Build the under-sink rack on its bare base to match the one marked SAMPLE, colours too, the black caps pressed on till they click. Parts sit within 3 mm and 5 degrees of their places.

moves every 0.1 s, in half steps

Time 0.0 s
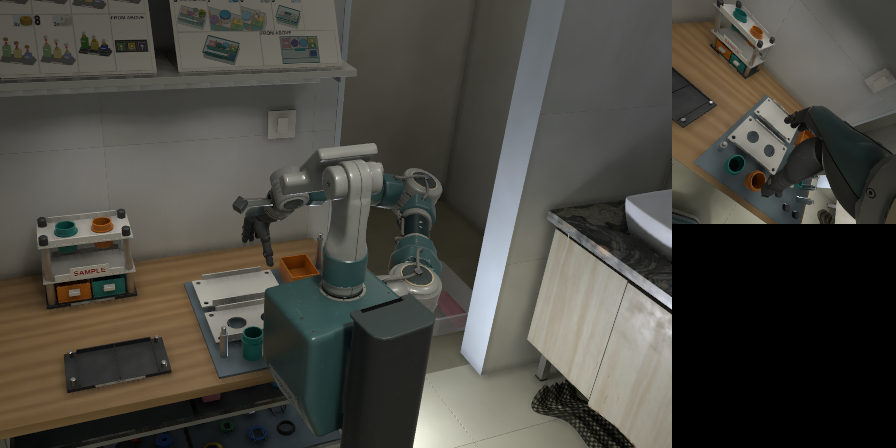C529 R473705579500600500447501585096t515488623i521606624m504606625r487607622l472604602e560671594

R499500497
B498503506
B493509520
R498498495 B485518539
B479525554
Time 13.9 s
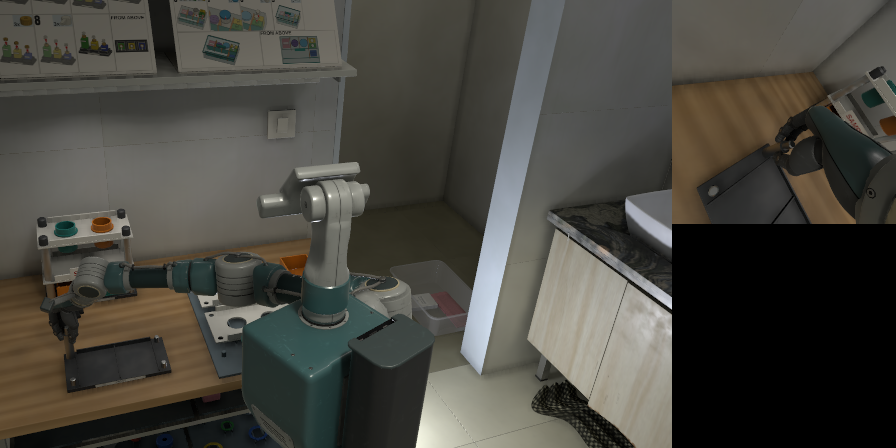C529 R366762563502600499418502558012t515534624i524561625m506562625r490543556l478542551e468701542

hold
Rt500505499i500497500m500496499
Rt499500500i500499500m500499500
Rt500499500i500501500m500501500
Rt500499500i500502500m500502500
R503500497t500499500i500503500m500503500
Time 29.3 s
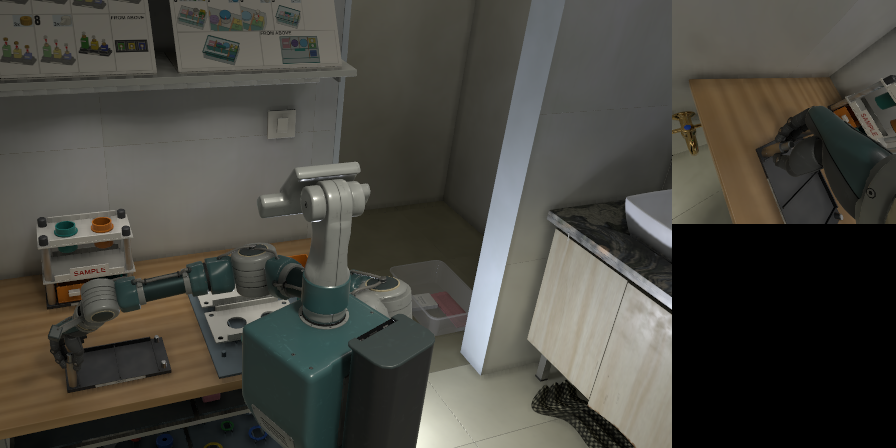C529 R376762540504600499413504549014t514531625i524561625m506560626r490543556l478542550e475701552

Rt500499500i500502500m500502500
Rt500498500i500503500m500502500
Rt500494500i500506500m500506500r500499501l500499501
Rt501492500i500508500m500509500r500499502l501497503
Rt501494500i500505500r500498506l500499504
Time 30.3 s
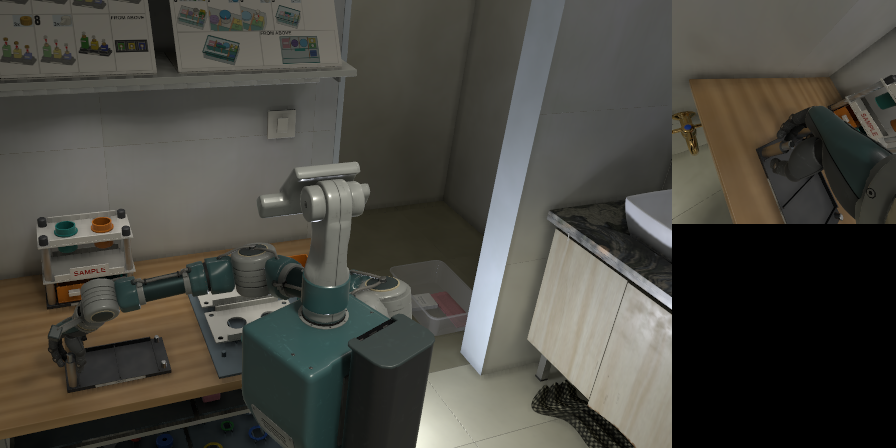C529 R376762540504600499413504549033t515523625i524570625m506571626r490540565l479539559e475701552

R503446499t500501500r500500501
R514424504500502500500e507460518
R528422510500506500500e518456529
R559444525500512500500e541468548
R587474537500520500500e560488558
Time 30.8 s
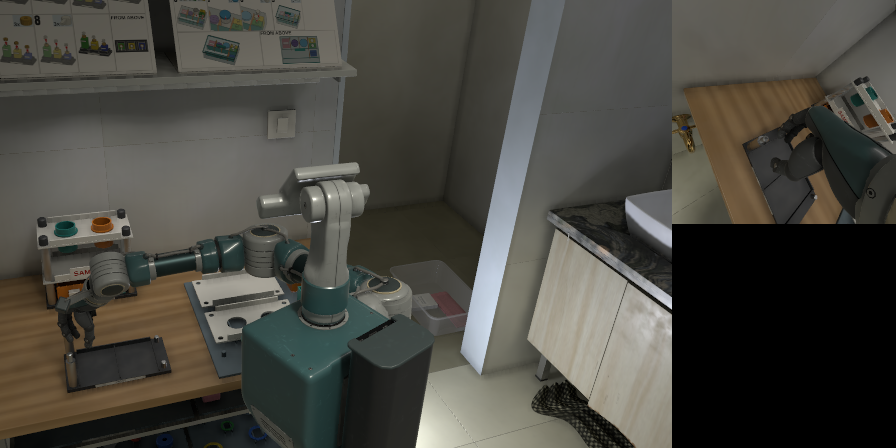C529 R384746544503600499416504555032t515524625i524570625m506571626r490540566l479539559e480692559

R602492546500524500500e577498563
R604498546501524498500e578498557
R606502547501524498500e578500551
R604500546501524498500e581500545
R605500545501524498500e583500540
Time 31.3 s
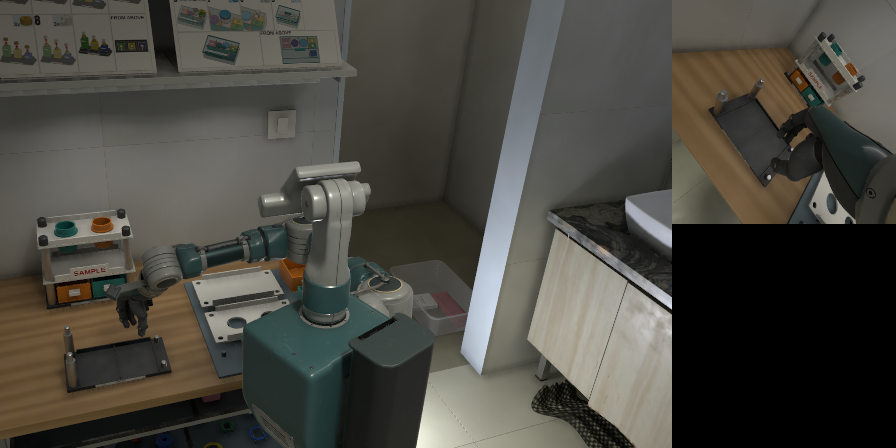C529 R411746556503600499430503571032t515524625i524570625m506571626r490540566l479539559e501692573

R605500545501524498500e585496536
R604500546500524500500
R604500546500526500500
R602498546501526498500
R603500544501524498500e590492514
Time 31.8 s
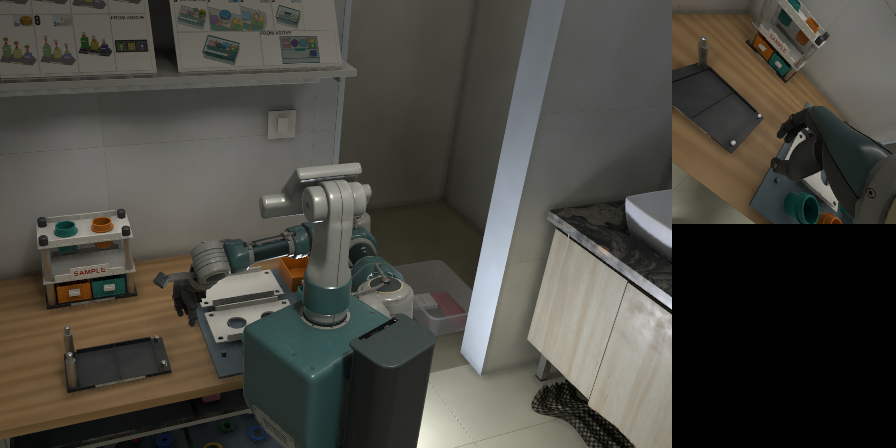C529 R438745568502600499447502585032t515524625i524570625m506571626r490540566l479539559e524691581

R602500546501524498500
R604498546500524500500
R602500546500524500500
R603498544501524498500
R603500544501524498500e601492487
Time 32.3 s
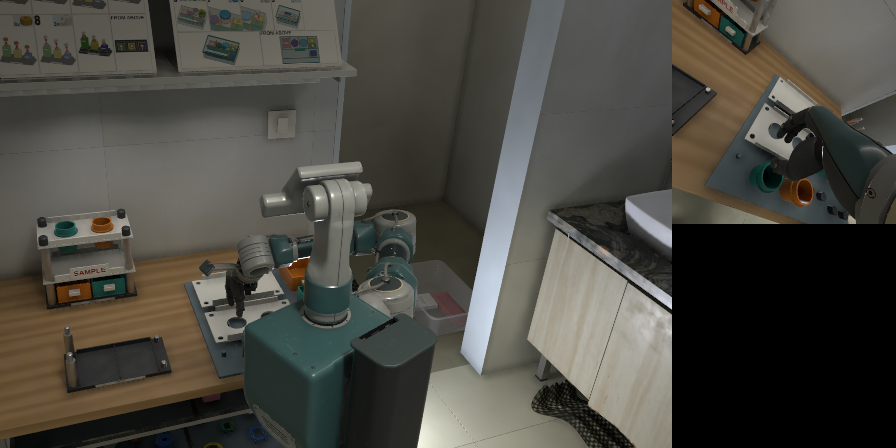C529 R465745581501600499467502594032t515524625i524570625m506571626r490540566l479539559e549690582

R603498544502524501500e600486479
R602498546502524501500
R602498546501524498500
R602498546501524498500
R602498546500524500500
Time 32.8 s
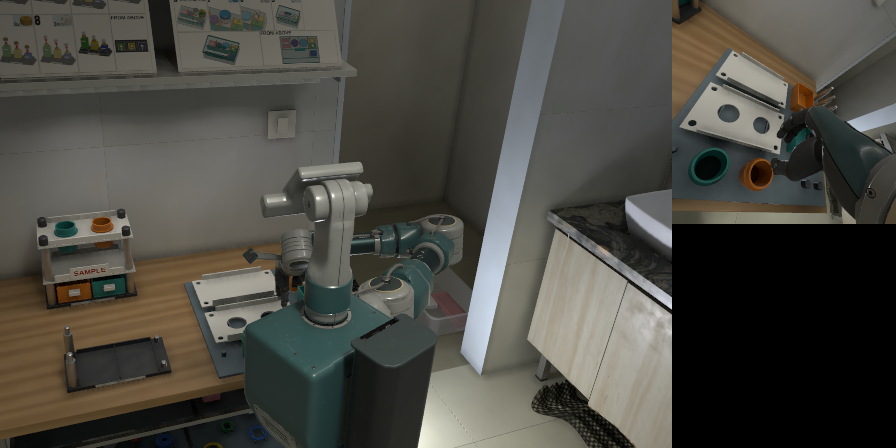C529 R491745593501600499488501599032t515524625i524570625m506571626r490540566l479539559e574688574

R603498544500524500500
R603498544500524500500
R603498544502524501500
R602496546502526501500
R602496546503526499500
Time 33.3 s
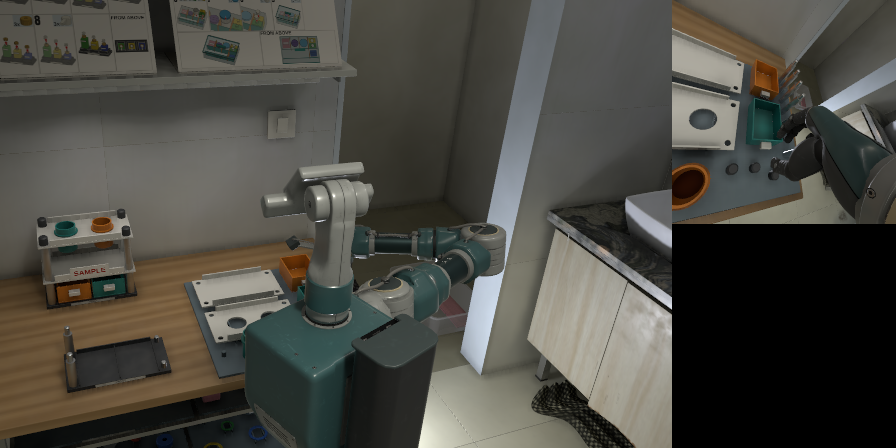C529 R518744605500600499510501599032t515524625i524570625m506571626r490540566l479539559e595685561

R602500546501524498500
R594506540500522500500
R581512534502518501500
R550524521502512501500
R521530507
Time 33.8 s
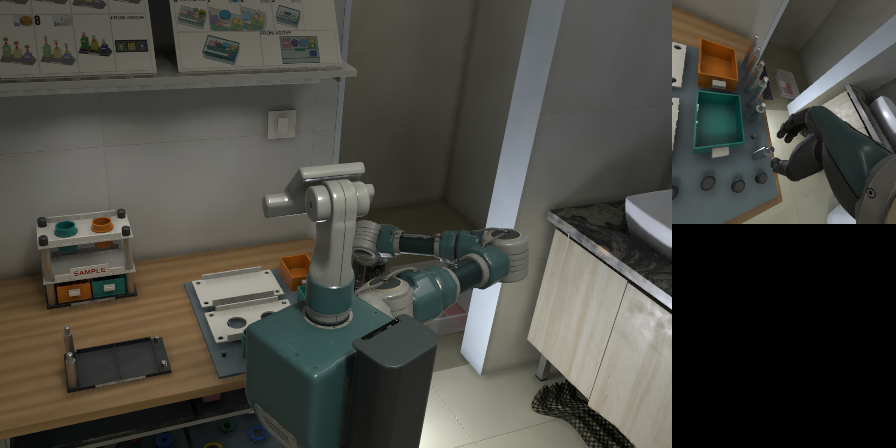C529 R537748614499600500525500597032t515524625i524570625m506571626r490540566l479539559e604682552

R503522499
hold
hold
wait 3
R497496497
hold
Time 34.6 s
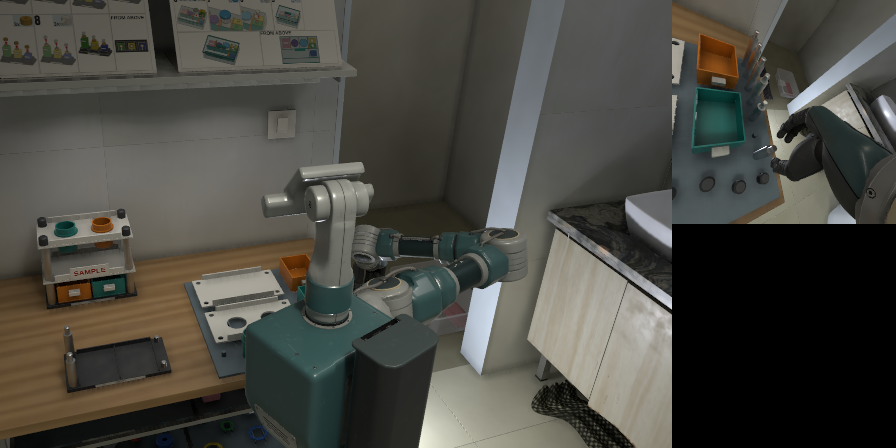C529 R537750614500600500525500597032t515524625i524570625m506571626r490540566l479539559e604682552

hold
hold
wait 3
R498516499
R498532499
R498542499
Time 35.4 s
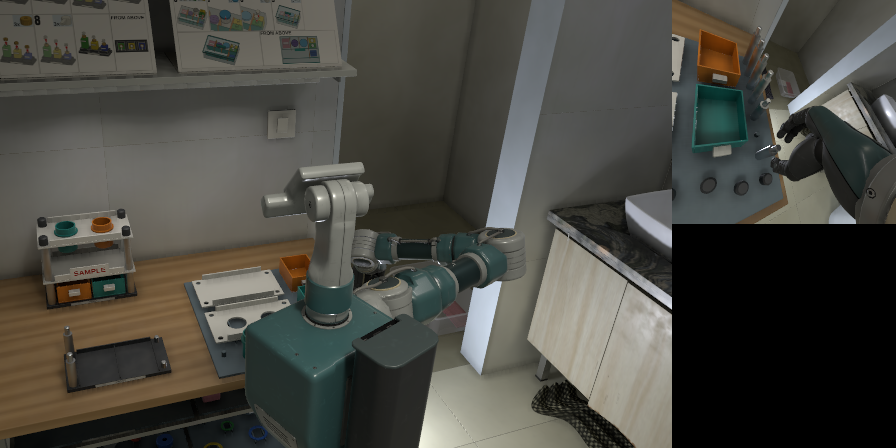C529 R537754614500600500525500597032t515524625i524570625m506571626r490540566l479539559e603682553

R499542497
R499540497
R500536496
R500522496
hold
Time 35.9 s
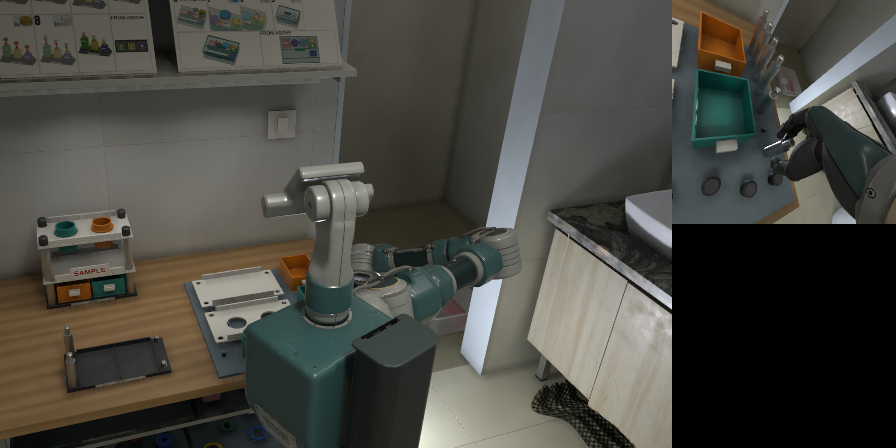C529 R537763614500600500525500597032t515524625i524570625m506571626r490540566l479539559e601683556

hold
hold
R501498498t500506500i500495500m500494500
hold
Rt500506500i500494500m500494500
Rt500505500i500494500m500494500
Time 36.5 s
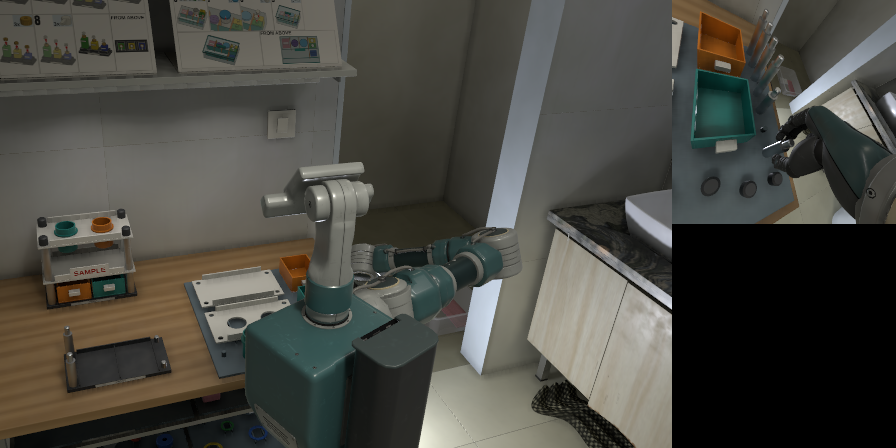C529 R537763614500600500525500597019t515530625i524564626m506564626r490540566l479539559e601683555

Rt500505500i500494500m500494500
Rt500505500i500494500m500494500
Rt500503499i499498499m500498499
Rt500507498i499497499m500497498r500500499l500500499
Rt501512496i499496498m500496497r500500497l500500497
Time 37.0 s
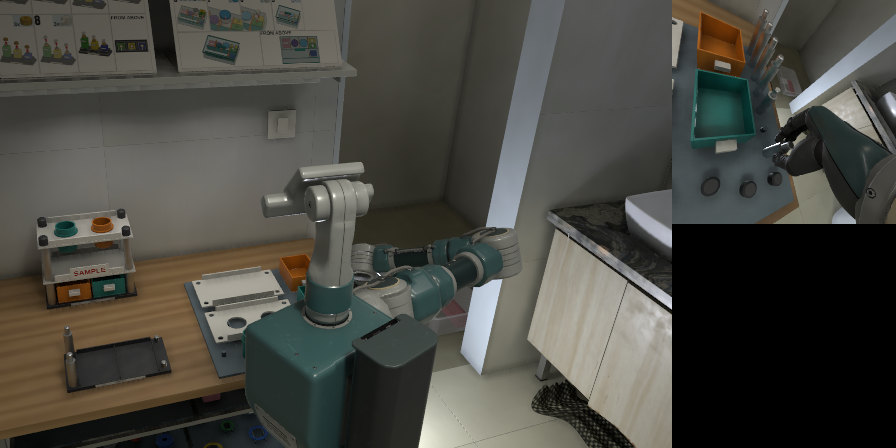C529 R537763614500600500525500597014t515532625i524561626m506560626r490540565l479539559e601683555

Rt501513496i499494498m500495497
R499484497t501513496i499493498m500494498r500500497l501500497
R499460497r500500497l501501498
R492436494500498500500l501501498e512500488
R478420491500496500500r500500497l500500498e507502494
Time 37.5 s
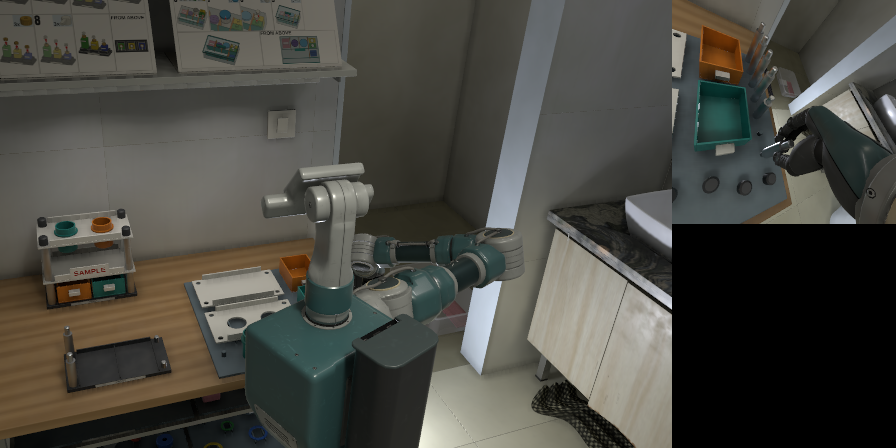C529 R536754614500600500524500597012t515533624i524561626m507560626r490540561l479540555e602683554

R452430484500490500500
R422456478500482500500r500501497l500500498
R400484470501478498500
R391496469501476498500
R391502469500476500500r499501498l500501499e441512553
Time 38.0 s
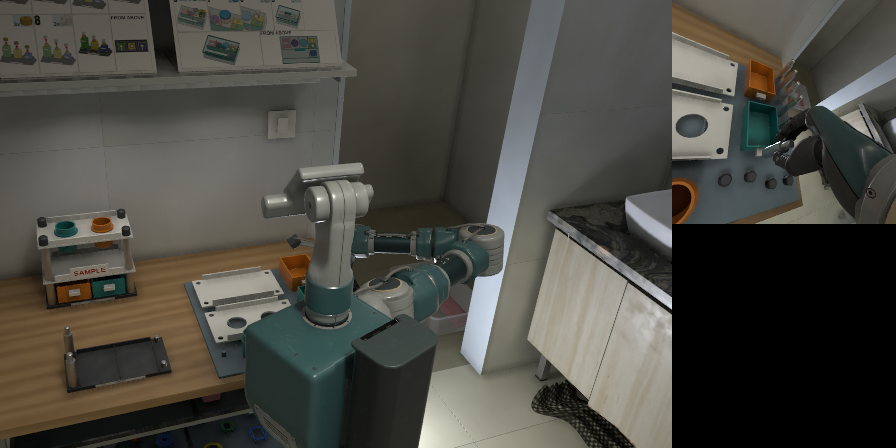C529 R514746608500600500508500600012t515533624i524561626m507560626r490541558l479540552e594685562

R393502470500476500500e437506551
R394500468500476500500
R394500468500474500500
R394502468499474502500
R393502470499476502500
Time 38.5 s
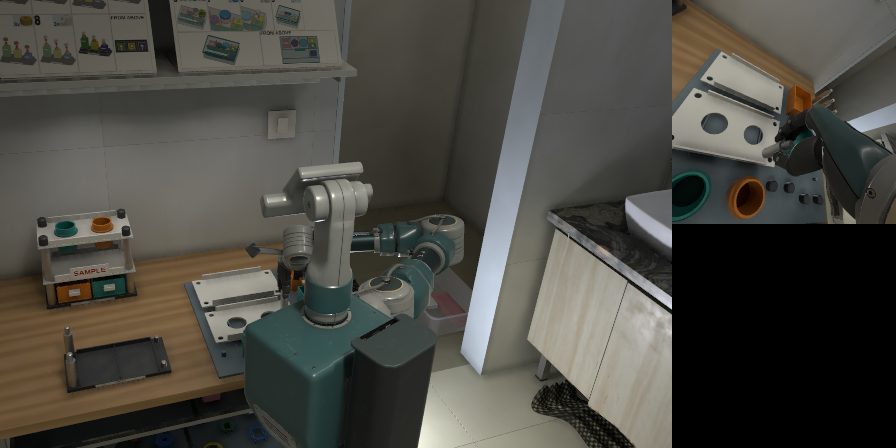C529 R486747601500600500485500599012t515533624i524561626m507560626r490542556l478541552e575688574

R392502467500476500500t502512496r500501499l500501499
R392502467502476501500
R394502468502476501500e414508522
R394502468500476500500e416502519
R394502468499476502500e412504513
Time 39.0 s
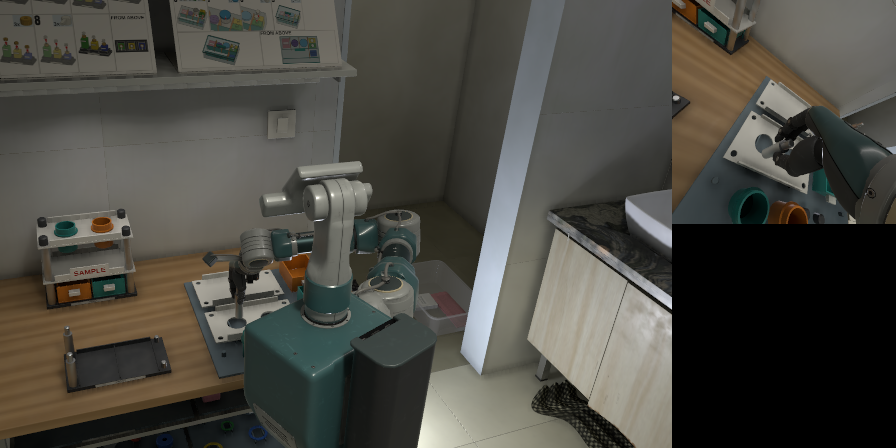C529 R459748593501600500465501593012t516533624i524561626m507560626r490543556l478542551e552690581

R393500470501476503500e410504507
R393502470502476501500
R394502468502476501500
R394502468499476502500
R394500468499476502500
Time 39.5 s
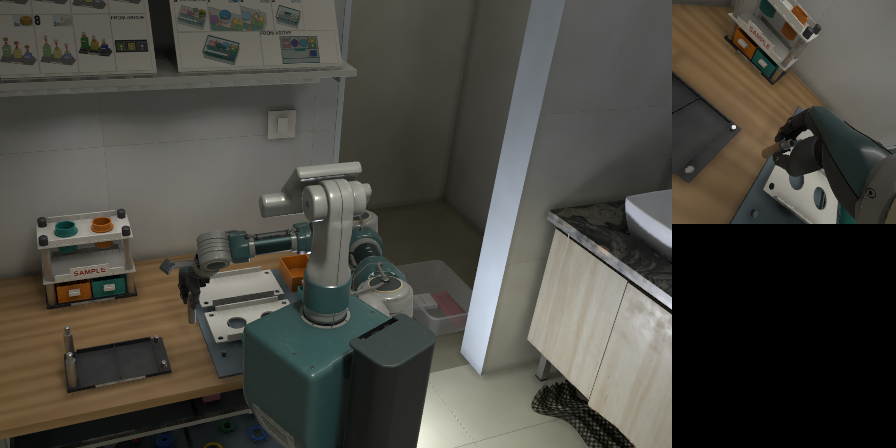C529 R431749586500600499445501584012t516533624i524561626m507560626r490543556l478542551e528692582

R398504470500476500500e416506484
R408508472502478501500e421502482
R431516479501484503500
R464526487501492503500
R489524495
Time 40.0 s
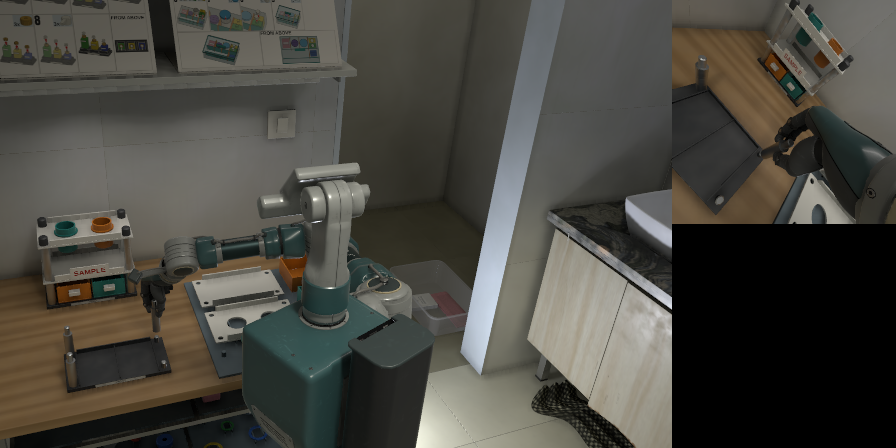C529 R413754581500600500434500575012t516533624i524561626m507560626r490543556l478542551e512694578

hold
hold
hold
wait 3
R498508499502500501500t501511497i498492497
R498514499503498503500
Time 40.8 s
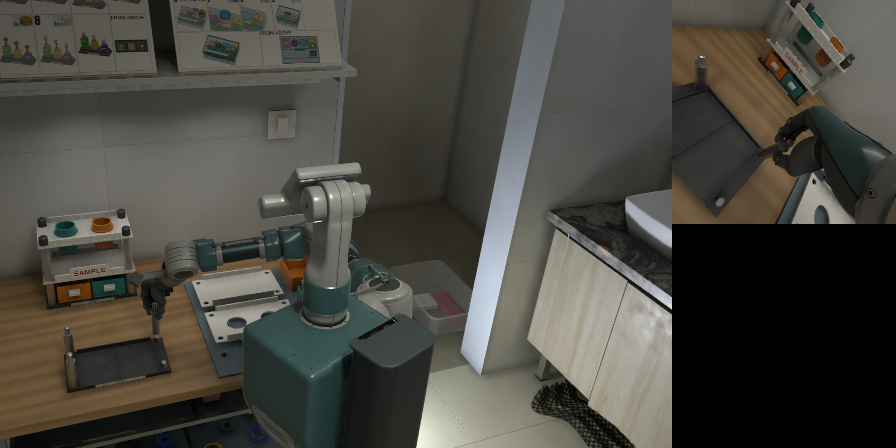C529 R413755582499600500434499575012t516533624i524561626m507560626r490543556l478542551e511695577

R500518500503498503500
R501516498
R501516498
R499516497
R499518497
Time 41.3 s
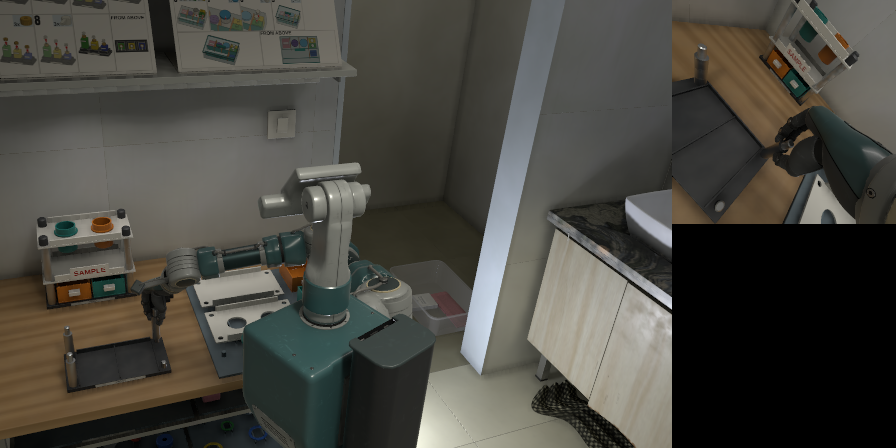C529 R413760582498600501434498575012t515533624i524560625m506559625r490543556l478542551e512698577

R499520497
R502514496
hold
hold
R499500497
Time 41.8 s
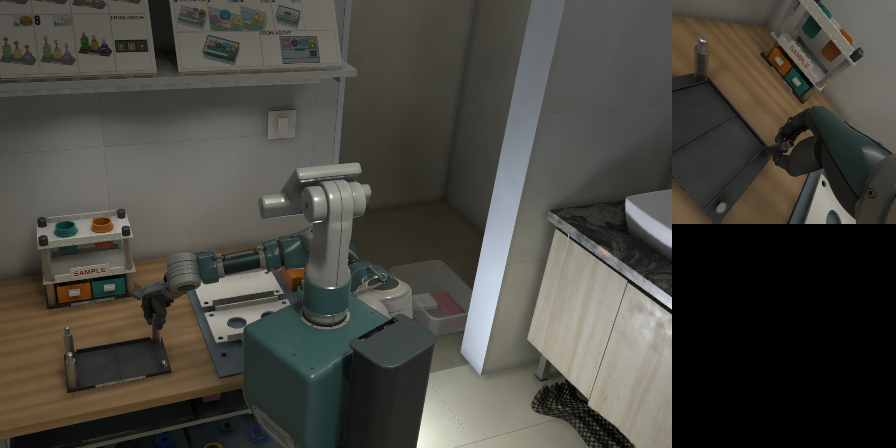C529 R413762582498600501434497575012t515533624i524560625m506559625r490543556l478542551e512699577

Rt501509498i499494499m500497499
Rt500503499i500498499m500499499
Rt500499500i500501500m500501500
Rt500499500m500501500
Rt500498500i500502500m500502500
Rt500498500i500502500m500503500
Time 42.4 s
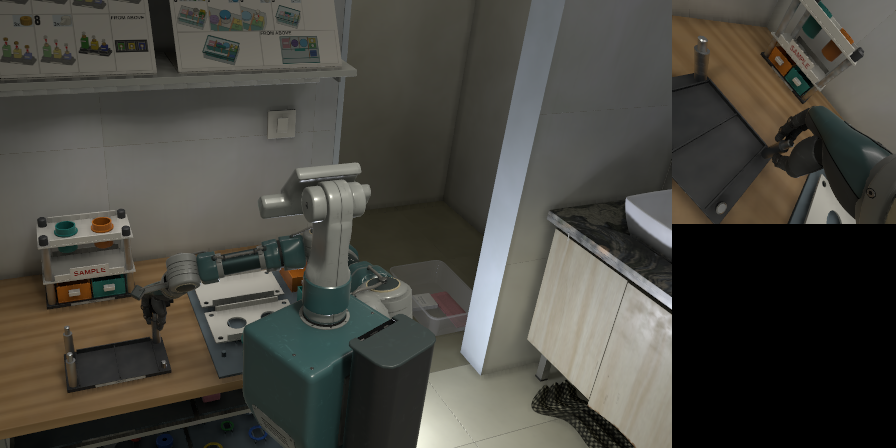C529 R413762582498600501434498575017t515530625i524563626m506561625r490543556l478542551e512699577

Rt500495500i500506500m500507500r500499502l500499501
Rt500493500i499507500m500509500r500497503
Rr500498506l501498505
Rm500503500r500499504l501499503
Rl501499506
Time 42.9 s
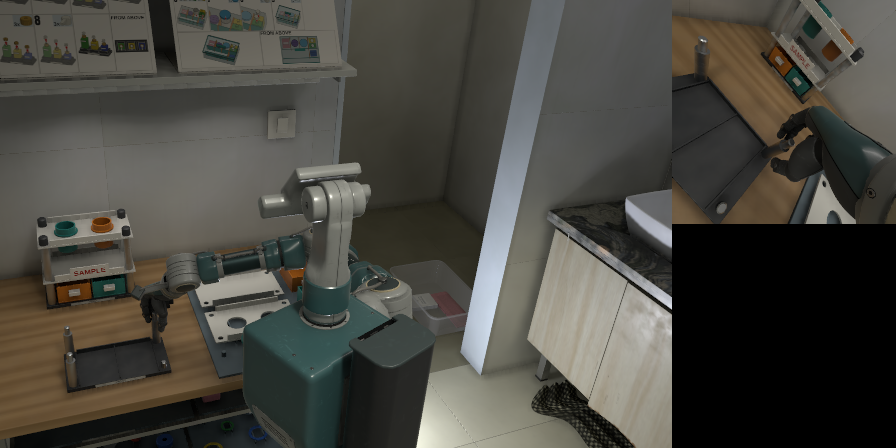C529 R413762582498600501434498575032t515524625i523570626m507570625r490540561l478540555e512699577

Rr500501504
R501494498r500500504l500499504
R501472498r500501503l500500502
R503446499500502500500r500500502e502470505
R511424500500504500500e511460509
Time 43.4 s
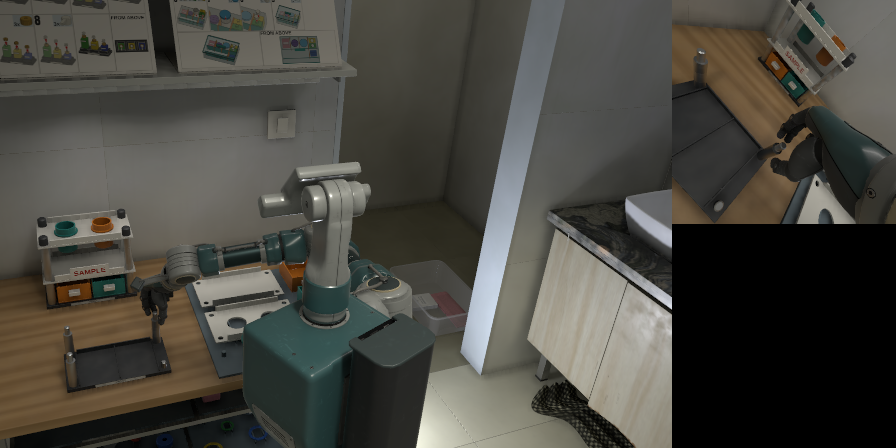C529 R413755582498600501434498575032t515523625i523570626m507570625r490541566l478539560e512697577

R527422509500508500500e523462512
R555444523500516500500e548474516
R584470538500524500500e568482518
R600488545501528498500
R602494546499530497500
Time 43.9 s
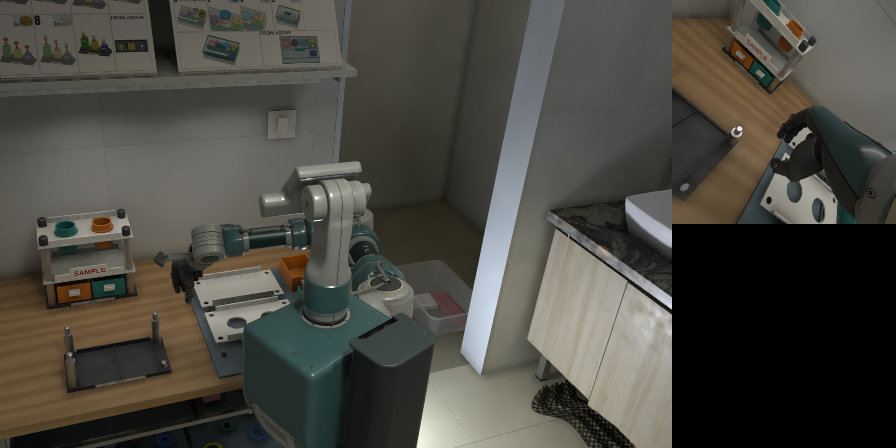C529 R431745591498600502449497586032t515523625i523570626m507570625r490540566l478539560e526690581

R600494545498530499500
R600494545498530499500
R602494546499530497500e578490501
R600496545499530497500e580490497
R600494545500530500500e575490493
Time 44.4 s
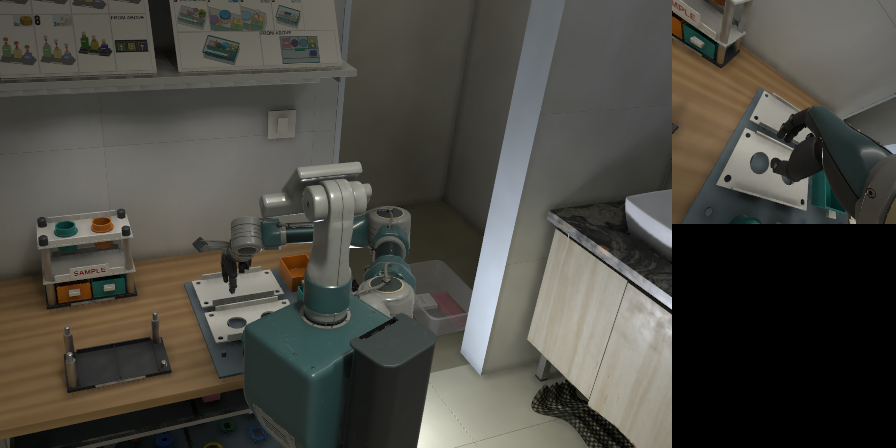C529 R458744603499600501474499597032t515523625i523570626m507570625r490540566l478539560e546689582

R602496546500530500500
R602494546501530498500
R602494546499530497500
R600494545498530499500
R600494545498530499500
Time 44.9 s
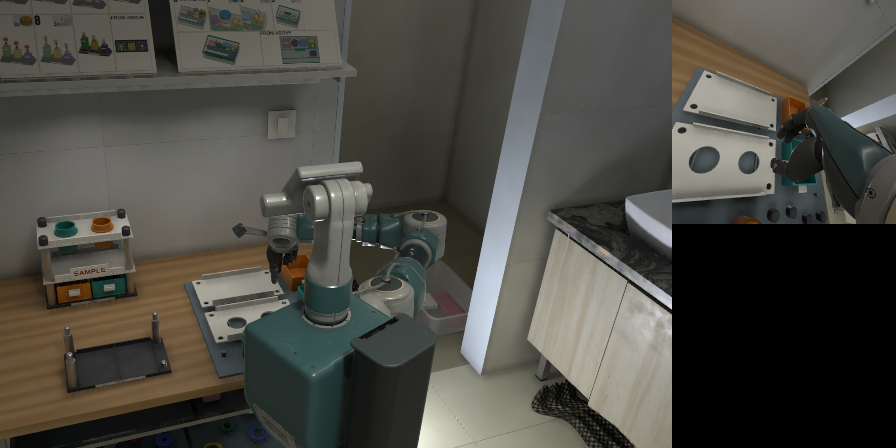C529 R484743615499600501501499600032t515523625i523570626m507570625r490540566l478539560e565688578

R602494546501530498500
R602494546501530498500
R600494545500530500500e554490475
R600494545498530499500e550488475
R602492546498530499500e545490476
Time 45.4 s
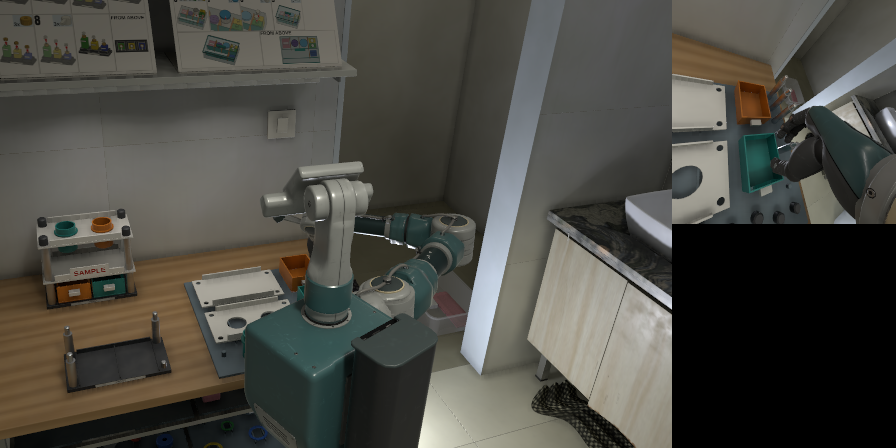C529 R511742628500600500527500596032t515523625i523570626m507570625r490540566l478539560e580686572

R599496544500528500500
R586514539500524500500
R568532529501520498500
R539540516501512498500
R516536504
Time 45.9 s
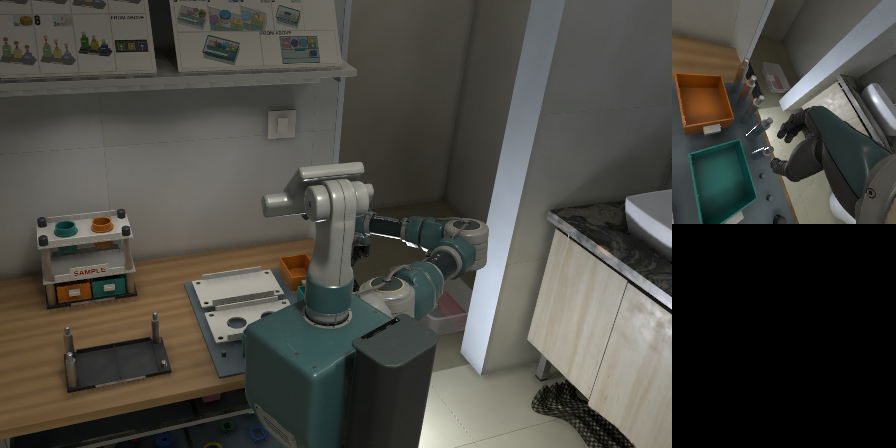C529 R528748636500600500543500590032t515523625i523570626m507570625r490540566l478539560e586686568

R503522497
hold
R499498497
hold
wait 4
R499514497
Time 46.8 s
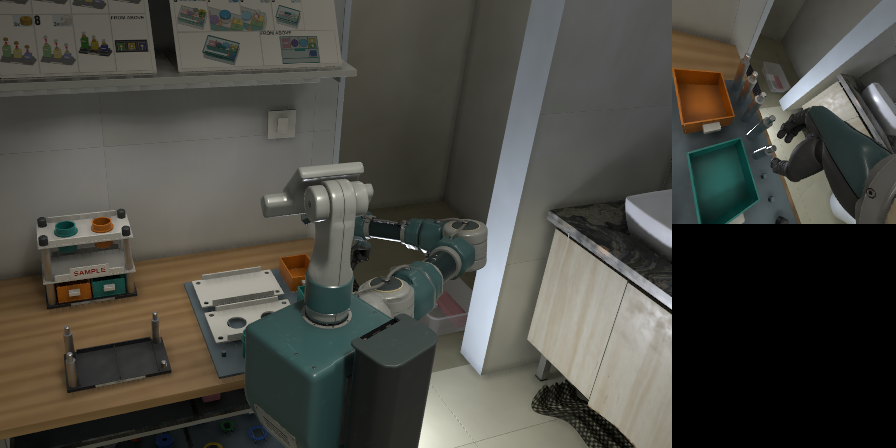C529 R528750636500600500543500590032t515523625i523570626m507570625r490540566l478539560e586686568

R498532499
R498542499
R498542499
R499542497
R500536496
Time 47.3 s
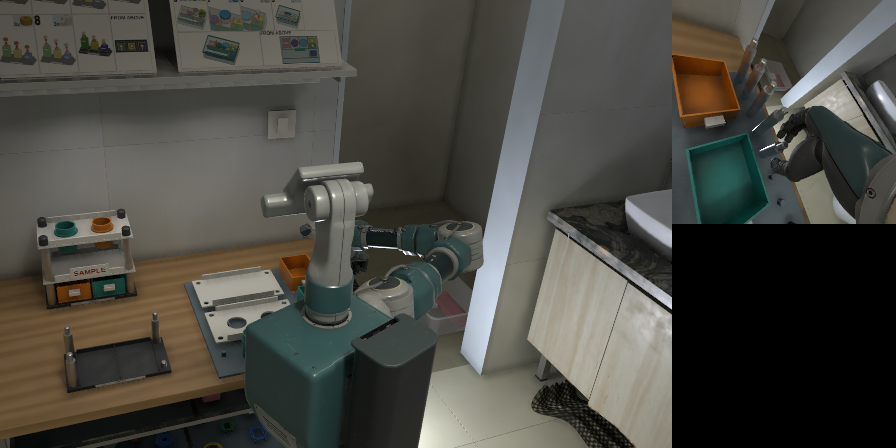C529 R528760636500600500543500590032t515523625i523570626m507570625r490540566l478539560e584688569

R502522496
R501506498500502500500
hold
hold
R500498496t500503500i500496500m500497500
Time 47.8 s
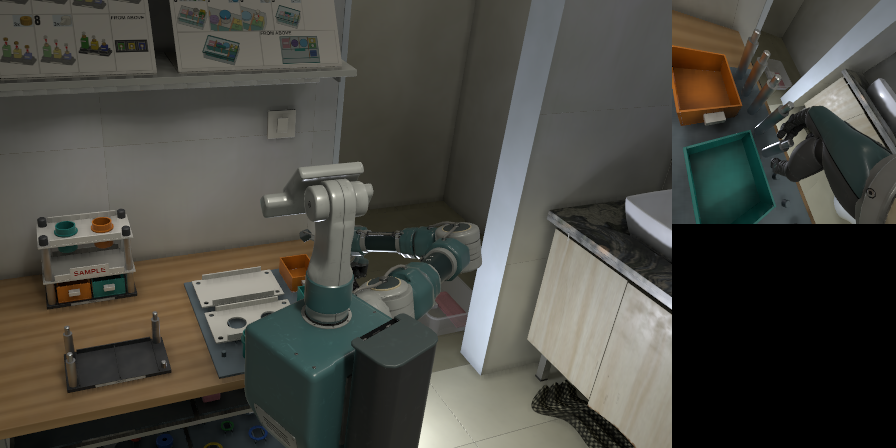C529 R528763636500600500544500590032t515523625i523570626m507570625r490540566l478539560e584689569

Rt500506500i500494500m500495500
Ri500494500m500495500
Rt500505500i500494500m500495500
Rt500505500i500494500m500495500
Ri500494500m500495500
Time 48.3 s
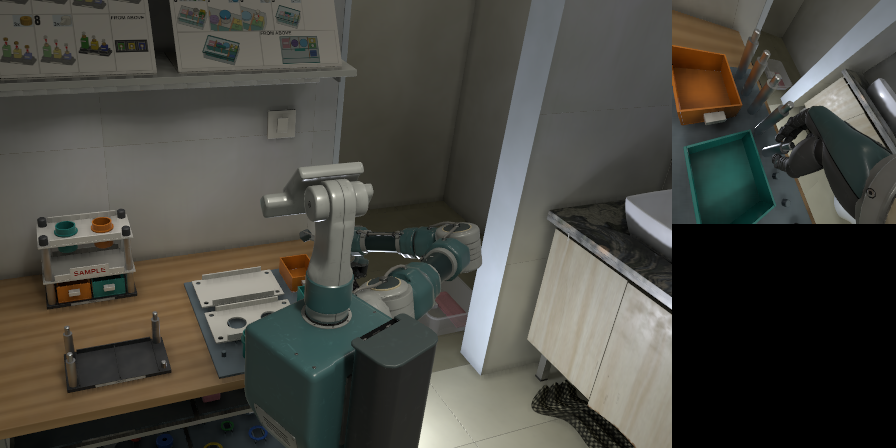C529 R528763636500600500544500590017t515531625i524561626m507563626r490540566l478539560e584689569

Rt500505500i500494500m500494500
Rt500503499i500498499m500498499
Rt500508497i499497498m500498498r500500498l501500499
Rt501513496i499495498m499496498r500500497l501500497
R499494497m499495498
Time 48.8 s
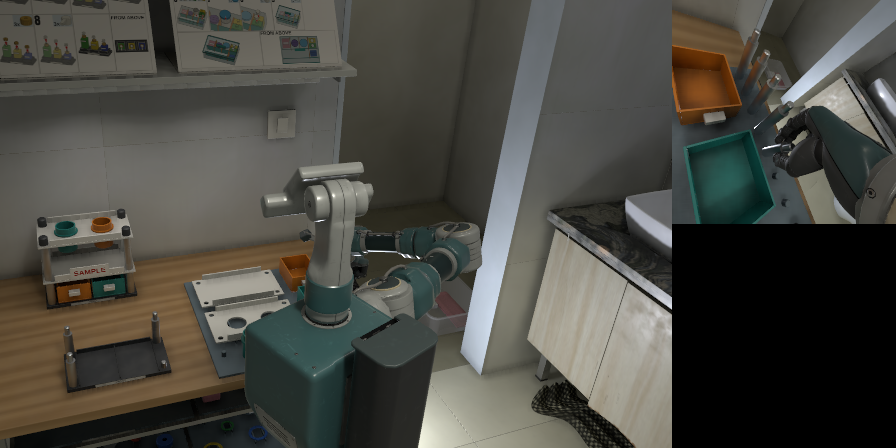C529 R528763636500600500544500590013t515532624i524559626m506562625r490540564l479539558e584689569

R499472497i499494498m500494498r500500497l501500497
R497444497i499493498r500500497
R491422490500496500500l500500498
R478416480500490500500r500500497l500500498
R452438460500482500500
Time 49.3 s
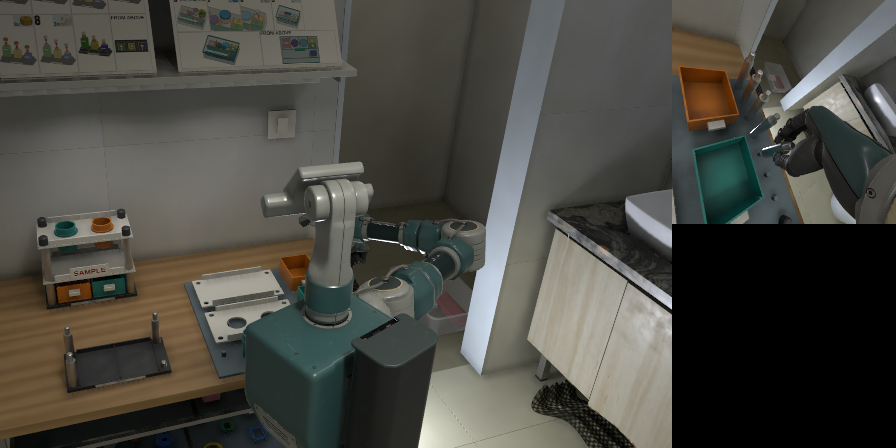C529 R526749635500600500541500591012t515533624i525558626m507562626r490540560l479540555e586687568

R427464443500476500500r500501497l500501498
R412488432500470500500e480494516
R408498430500468500500
R409502429500468500500t502511497r500501498l500501498
R409506429500468500500
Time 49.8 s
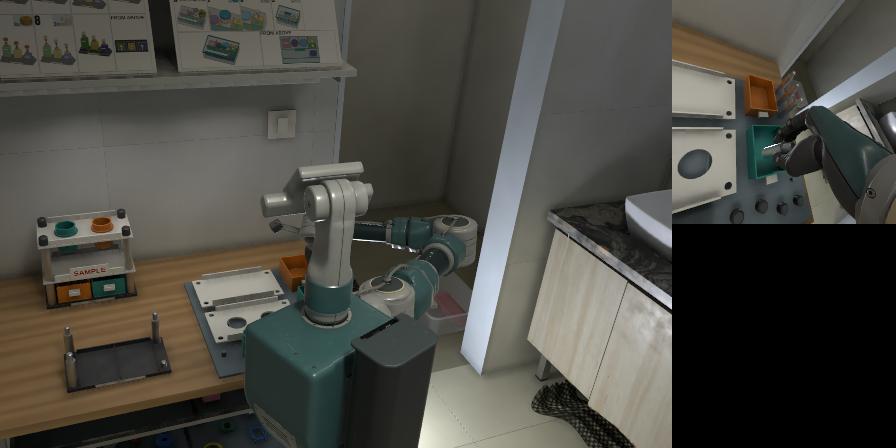C529 R504745619500600500517500599012t515533624i525558626m507562626r490541557l478541552e580686572

R409504429500468500500
R411504429500468500500m499494497r499502499
R409504429500468500500
R409504429500468500500e440506522
R409502429500468500500e439502522
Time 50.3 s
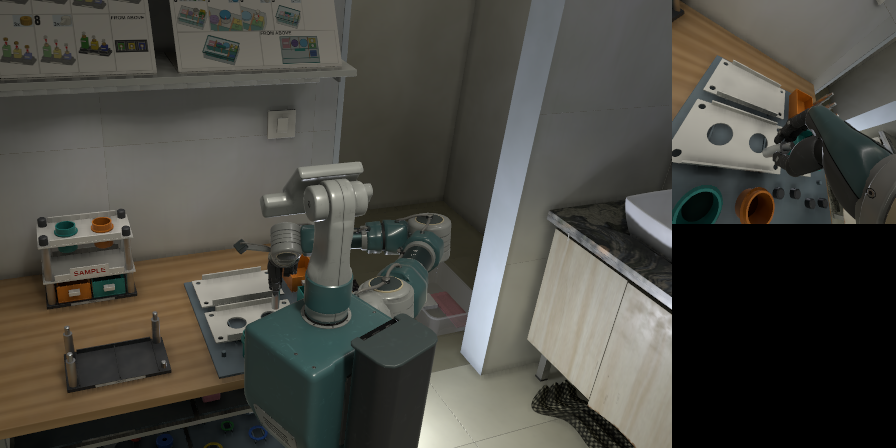C529 R481746601500600500488500599012t516533624i524558626m506561625r490543556l478541551e566689578

R409502429500468500500e433504519
R409504429499468502500e430510516
R409504429499468502500e429510513
R411504429500468500500e428510511
R410502429500468500500e419504507
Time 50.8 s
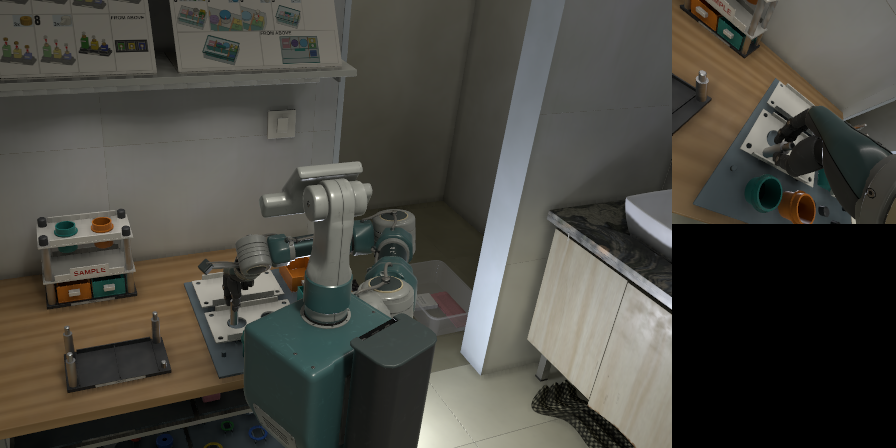C529 R457747584500600500460500592012t516533624i524558626m506561625r490543556l478541551e547690582

R409504429500468500500
R409502429500468500500
R410502429499468502500
R411504429499468502500e420504490
R417508434500470500500
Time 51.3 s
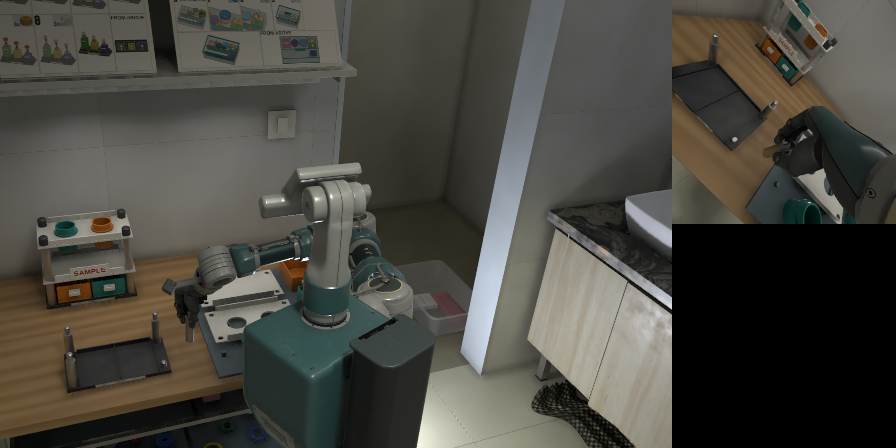C529 R433749566500600500436501577012t516533624i524558626m506561625r490543556l478541551e525692581

R427512443502474501500
R453522463501484503500
R479528482499492502500
R496520494
hold
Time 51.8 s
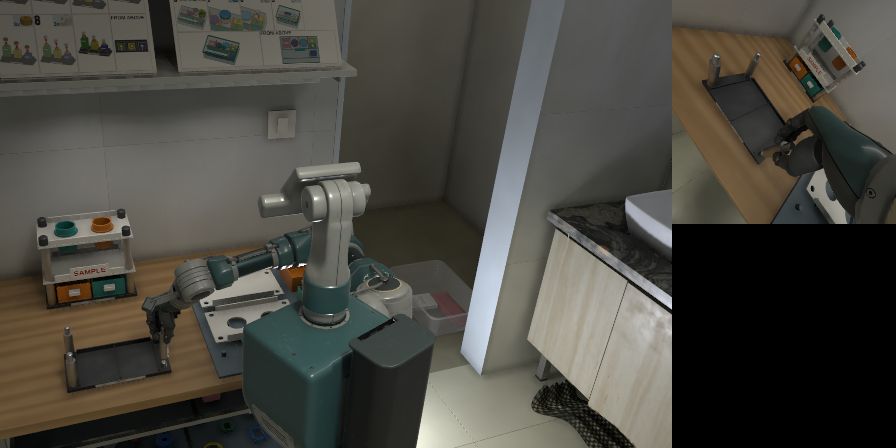C529 R423754558500600500426501567012t516533624i524558626m506561625r490543556l478541551e515695578

hold
hold
hold
Rt501511497i498494497m500495498
hold
hold
